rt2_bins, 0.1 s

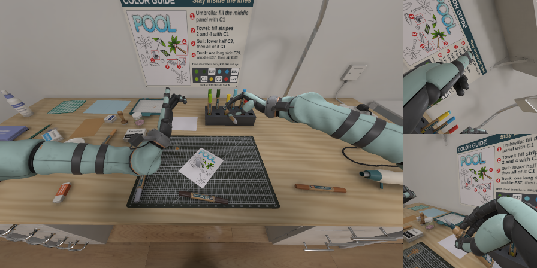R 654 -91 178, -4 83 -56, 90 27 34, 11, tips 13 26 105, 20 49 105, 5 49 106. L 607 36 236, 18 -87 46, -95 -28 -15, 0, tips 54 -80 67, 19 -57 82, 4 -59 87. Base. Head 0 23. Camera 275 0 432, 72 0 -69, 0 -100 0

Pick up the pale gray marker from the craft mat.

0 127 132 135 142 134 124 255 128 128 128 128 128 128 128 128 128 128 128 128 128 128 128 255 128 128 128 128 128 128 128 128 128 128 128 128 128 128
